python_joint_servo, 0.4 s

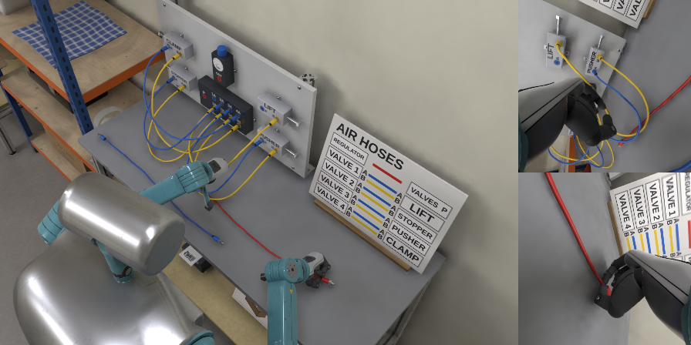R joints 31 14 -41 99 -15 -79 18, 545 -156 -1, 19 -43 -88, 96 27 8, 0, tips 18 37 106, 20 54 107, 7 44 71. L joints 37 24 -28 122 -6 -109 14, 505 269 141, 6 47 -88, -100 0 -7, 6, tips 18 -32 106, 18 -62 108, 6 -44 74. Torso joints 300. Base. Camera -85 -519 1337, 45 45 -77, 70 -71 0
right.servo_j([0.535, 0.238, -0.712, 1.724, -0.256, -1.377, 0.308])
right.gripper.move(0.000)
right.move_thumb(0.018, 0.037, 0.106)
right.move_index(0.020, 0.054, 0.107)
right.move_middle(0.007, 0.044, 0.071)
left.servo_j([0.648, 0.414, -0.494, 2.130, -0.104, -1.908, 0.244])
left.gripper.move(0.006)
left.move_thumb(0.018, -0.032, 0.106)
left.move_index(0.018, -0.062, 0.108)
left.move_middle(0.006, -0.044, 0.074)
torso.move(0.300)
base.move(0.000, 0.000, 0.000)

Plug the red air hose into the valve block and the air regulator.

right.servo_j([0.547, 0.237, -0.705, 1.754, -0.242, -1.417, 0.288])
right.move_thumb(0.018, 0.042, 0.103)
right.move_index(0.020, 0.048, 0.105)
right.move_middle(0.007, 0.044, 0.066)
